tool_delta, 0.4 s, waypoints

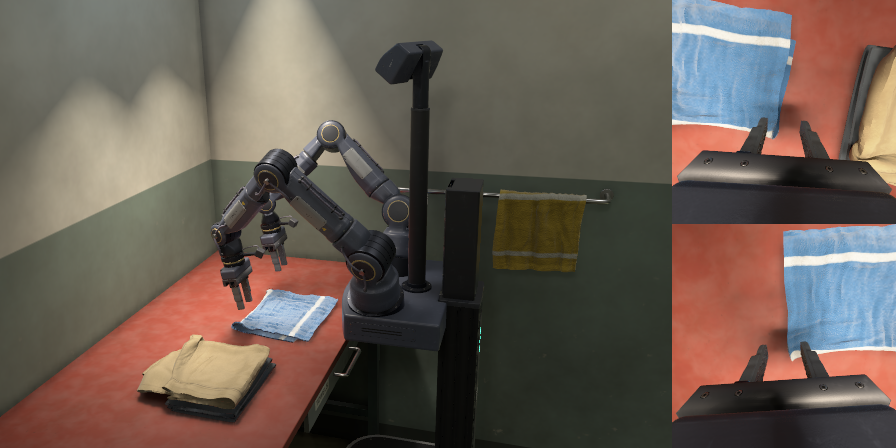R -202 837 2080, 19 98 -6, -28 0 -96, 46. L -288 837 1791, 19 98 -6, -28 0 -96, 46. Base. Camera 1768, -1 32 95, 100 2 0

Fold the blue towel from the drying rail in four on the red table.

R569511503499477500500 L570503503500477501500
